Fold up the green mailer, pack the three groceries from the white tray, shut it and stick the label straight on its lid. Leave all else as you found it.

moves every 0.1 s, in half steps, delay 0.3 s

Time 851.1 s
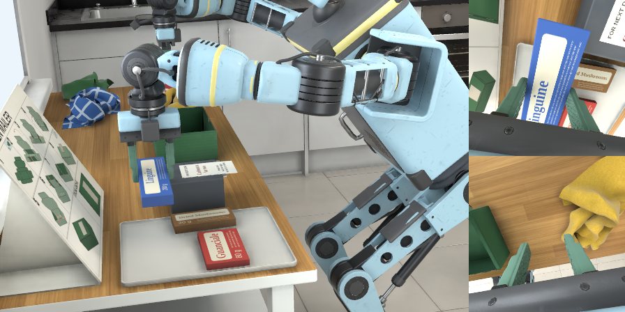C520 R443610748500600499484501599050e501569798 L455621560499600499599501517055e531576548

L520500616e472490521
L519500618e470490530
L520500616e463490534
L520498616e459492539
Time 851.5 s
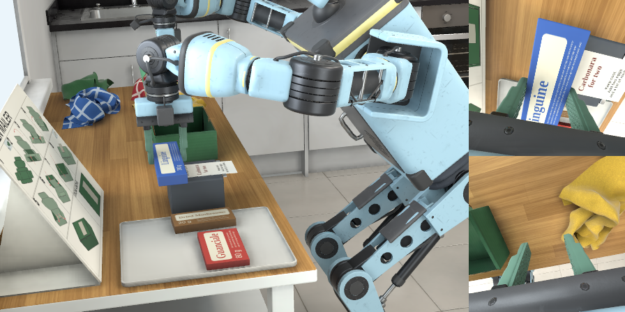C520 R443610748500600499484501599050e501569798 L459620585499600500599501517055e528575551

L519498615e455492548
L517500616498500499500e454488555
L513500615e452486564
L507500616e452488569
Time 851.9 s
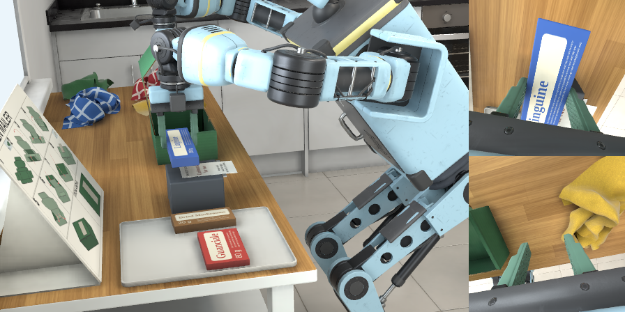C520 R443610748500600499484500599050e501569798 L463620610499600500599501517055e519573559

L502500616e453494575
L494500615e455492585
L486504616e457498592
L482504615e461498603
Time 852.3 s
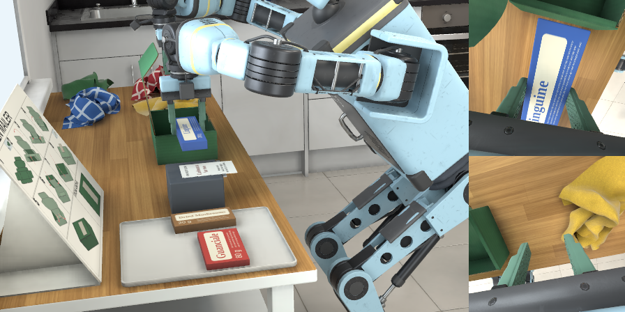C520 R443610748500600500484500599050e501569798 L466621635500600499599500517055e509571574

L481502607e469498599
L489500566e484502560
R500498500 L496496523502500501500e495500522
Le501496498
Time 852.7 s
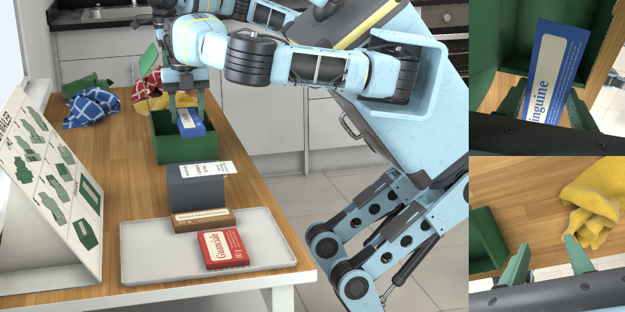C520 R443610748500600500484500599050e501569798 L463622660500600499599500517055e500571595

hold
L498498499
L498500506
L491500539
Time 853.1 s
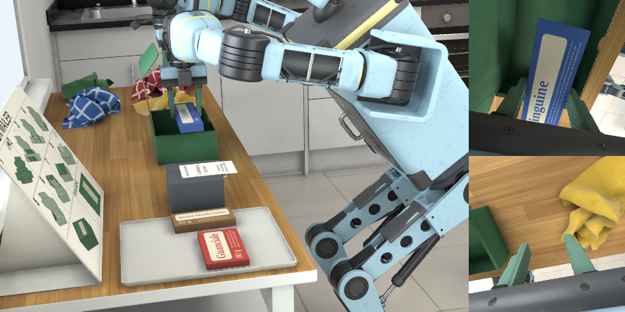C520 R443610748500600499484500599050e501569798 L462621665500600500599500517055e500570597

L484500578
L480500598
L481506594
L486536569e499518572
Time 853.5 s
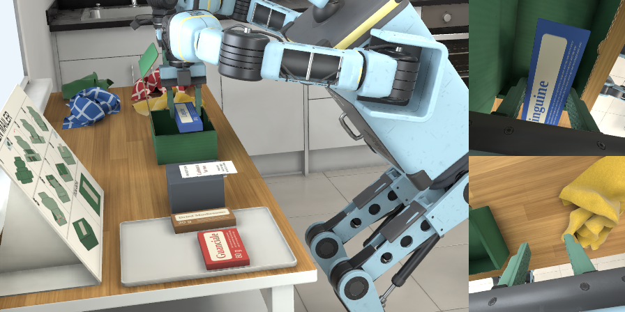C520 R443610748500600500484500599050e501569798 L460622674500600500599500517055e498571606

L492570540e497532541
L494590516e494544516
L497590503500500500500e493548505
L500572500e497540497
